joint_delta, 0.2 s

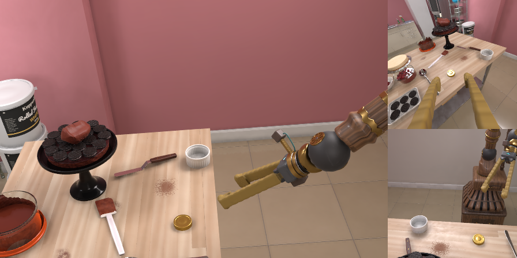R joints -3 14 115 -80 24 -75, 911 -83 1085, 68 -36 -64, -51 -86 -6, 82. Camera 976 921 1981, 3 -83 -56, -100 2 -8

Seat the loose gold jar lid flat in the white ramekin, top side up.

R497551467441534557498
